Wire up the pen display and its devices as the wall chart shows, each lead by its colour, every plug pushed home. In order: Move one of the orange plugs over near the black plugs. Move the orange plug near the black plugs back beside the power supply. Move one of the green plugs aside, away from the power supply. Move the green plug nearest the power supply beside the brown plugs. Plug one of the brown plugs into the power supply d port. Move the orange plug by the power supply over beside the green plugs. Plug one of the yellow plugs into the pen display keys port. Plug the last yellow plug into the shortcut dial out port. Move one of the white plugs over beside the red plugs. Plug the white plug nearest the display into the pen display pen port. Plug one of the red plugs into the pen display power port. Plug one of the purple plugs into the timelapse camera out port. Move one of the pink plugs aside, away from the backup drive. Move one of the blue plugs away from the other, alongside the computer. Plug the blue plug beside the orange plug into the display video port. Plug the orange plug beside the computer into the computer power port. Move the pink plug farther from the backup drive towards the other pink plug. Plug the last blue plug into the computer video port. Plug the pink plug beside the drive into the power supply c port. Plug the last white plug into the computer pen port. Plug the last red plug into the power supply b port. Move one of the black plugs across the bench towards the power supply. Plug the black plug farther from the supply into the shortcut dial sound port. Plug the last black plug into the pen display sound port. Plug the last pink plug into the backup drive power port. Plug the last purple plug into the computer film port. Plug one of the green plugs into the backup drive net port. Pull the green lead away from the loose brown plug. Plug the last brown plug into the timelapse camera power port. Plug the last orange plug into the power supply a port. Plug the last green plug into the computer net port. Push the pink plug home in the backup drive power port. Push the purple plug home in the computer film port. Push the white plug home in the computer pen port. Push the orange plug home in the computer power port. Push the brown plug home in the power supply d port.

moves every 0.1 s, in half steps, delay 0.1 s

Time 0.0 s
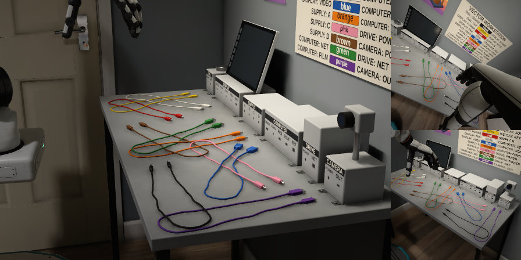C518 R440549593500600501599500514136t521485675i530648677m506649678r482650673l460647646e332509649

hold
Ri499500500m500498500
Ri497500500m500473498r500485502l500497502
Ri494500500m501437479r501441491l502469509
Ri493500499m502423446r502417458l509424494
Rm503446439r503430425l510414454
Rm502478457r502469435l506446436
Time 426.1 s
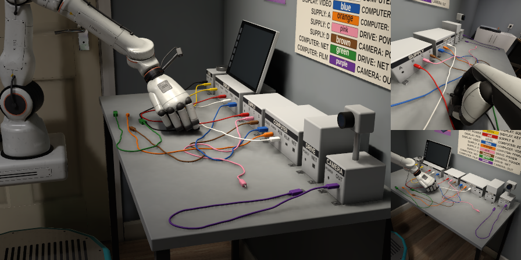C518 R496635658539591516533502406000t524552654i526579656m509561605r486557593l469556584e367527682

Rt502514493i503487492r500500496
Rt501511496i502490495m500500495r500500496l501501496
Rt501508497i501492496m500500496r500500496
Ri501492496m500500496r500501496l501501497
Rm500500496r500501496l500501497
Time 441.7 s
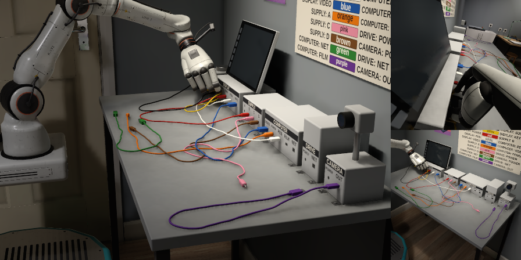C518 R518623734542590505510500401008t526545655i525586656m509562604r486558593l470556584e397540708

R438438474t499503500
R448442462499502503500
R461442448
R474454452
R488478474498502501500
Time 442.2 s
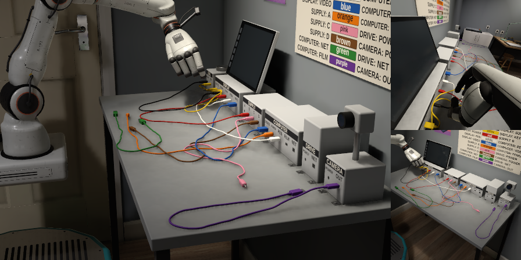C518 R504607725543590505510500400005t525548655i525586656m509562605r486557594l470556584e383532699

hold
hold
hold
hold
R519528519503494501500
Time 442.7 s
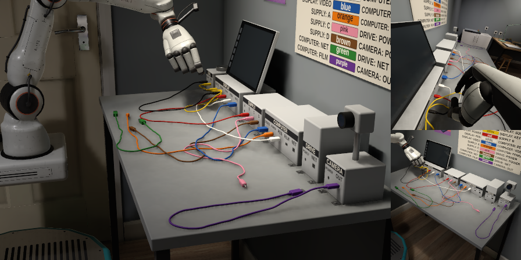C518 R504606723542591503509500400005t525548655i525586656m509562605r486557594l470556584e383532699

R539556538503490501500
R541560539503490501500
R532544530502490499500
R523530522
R516522517502494499500
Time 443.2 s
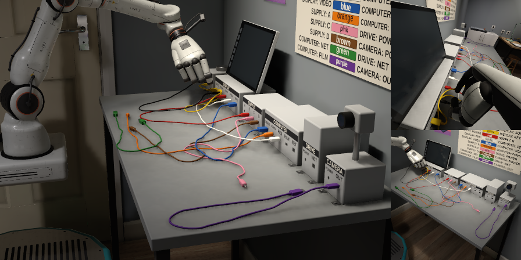C518 R512618732541591508517501401005t525548655i525586656m509562605r486557594l470556584e393537705

R507510508
hold
R497498499502500499500
R499498498
R501500497
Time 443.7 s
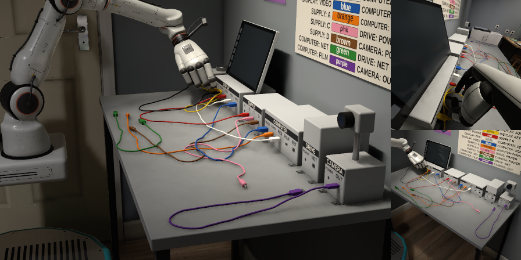C518 R514620734541591509518502402005t525548655i525586656m509562605r486557594l470556584e393537705

R506512499
R513524502
R513526502
R507522501
R502516499
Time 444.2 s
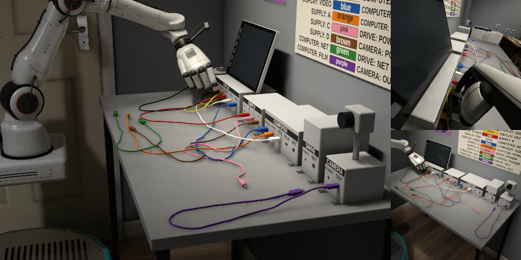C518 R516625734541591509518502402005t525548655i525586656m509562605r486557594l470556584e396539707

R499512498
Rt500501499i500499500r500500499
Rt500503498i500497499m500500496r500500496l500500497
Rl501500496
Rt500503499i500497499m500500495r500500496
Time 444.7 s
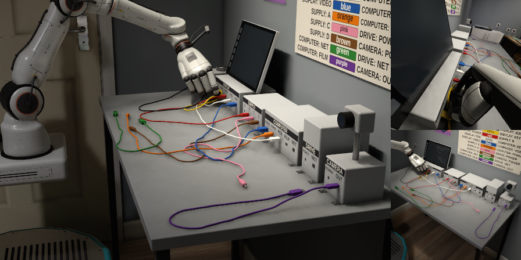C518 R517627734541591509518502402003t525549654i525585656m509562603r486557592l470556582e397540707

R498500496m500500495r500500496l501501496
Rr500500496
Rt500501500m500500496r500501496l500501497
Rm500501498r499502498
Rt500507498i501494498
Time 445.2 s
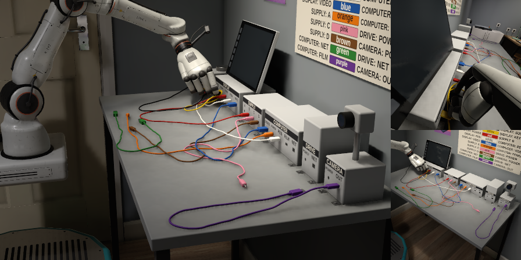C518 R516627734541591509518502402001t525550653i526583655m509562596r486558585l470557577e397540707

Rt501515494i502487494m500500499r499501499
Rt502519491i503482491m500500497r500501497l500501498
Rt502518492m500501496l500501497
Ri503482491m500501496r500501497l500501497
Rt502515493i503484492m500501497r500501497l500501497
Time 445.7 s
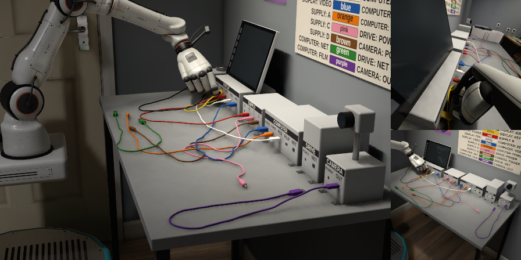C518 R516628734541591509518502402000t525556653i528581656m509563591r486559582l469558574e397540707

R500498500t501511495i500487494m500501497r500501497
Rt501512494i495487493r500502498
Rt503515493i502484491r499502499
Rt503516492i503483490
Rt504519490i504480488
R492498498
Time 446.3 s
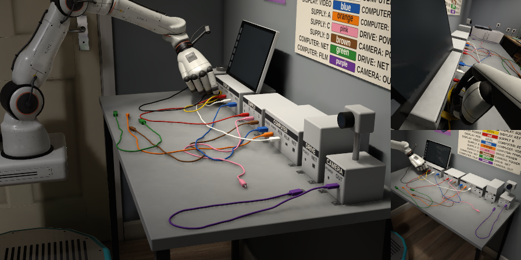C518 R517627734541591509518502402000t523555653i526580656m509564589r485561579l469559572e397540707

R486498496
R481498494
R481498494
R482498496t504518491i504481489
R481498494t503514494i503485492m500500499r500501499l500501499
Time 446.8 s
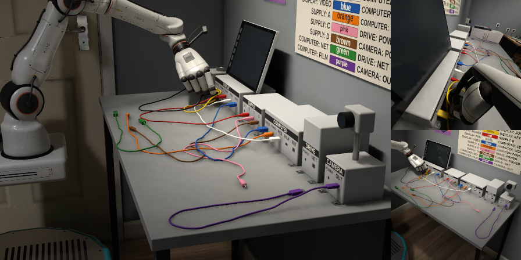C518 R513628733541591509518502402000t523556653i526580656m509564589r485561579l469559572e394538706

R481496494t503509496i502489494m500501498r500501498
R482498496t503508497i502490495m500500499
Rr500500499l501500500
R496498497m500499501r500500501l501499501
hold
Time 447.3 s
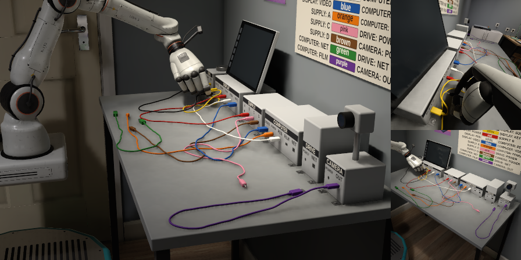C518 R510627733541591509518502402000t523555654i526580657m509564587r486562578l468560571e392537705

hold
hold
R502498499503498485500
R504498500505494472500t503510495i502489494m500500501
R505498502505494479500t503511495i502488494
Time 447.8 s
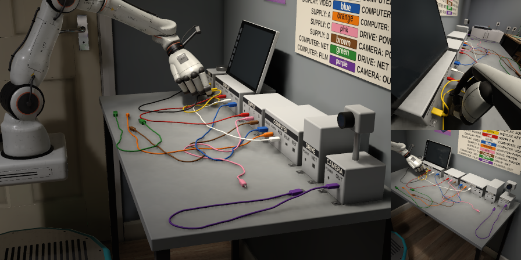C518 R511627733550586512521502402000t523555654i526580657m509564588r486562579l468559572e389535703

R510496501504498491500t503513494i503486493
R507496501503500496500t503514493i503485492
hold
hold
hold
